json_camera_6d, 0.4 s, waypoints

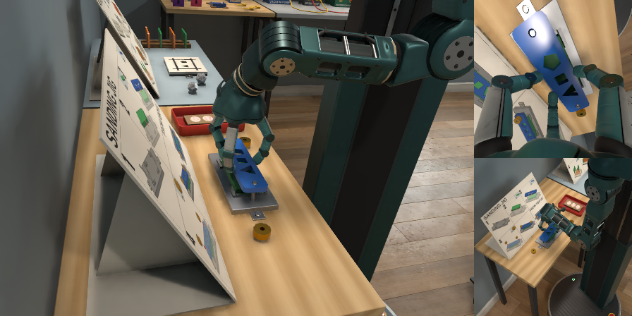R -5 2 734, -9 86 51, 72 41 -56, 50, tips 0 -27 150, 39 23 152, -23 14 150. Base. Camera 432, 9 -86 -51
{"arm": {"position": [-0.005, 0.002, 0.734], "rotation": [0.689, -0.311, 0.654, 0.718, 0.411, -0.561], "gripper": 0.050, "thumb": [0.000, -0.027, 0.150], "index": [0.039, 0.023, 0.152], "middle": [-0.023, 0.014, 0.150]}, "base": [0.000, 0.000, 0.000]}

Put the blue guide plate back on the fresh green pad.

{"arm": {"position": [-0.006, 0.015, 0.741], "rotation": [0.694, -0.315, 0.647, 0.714, 0.413, -0.565], "gripper": 0.076, "thumb": [0.000, -0.048, 0.152], "index": [0.041, 0.024, 0.152], "middle": [-0.042, 0.024, 0.152]}, "base": [0.000, 0.000, 0.000]}
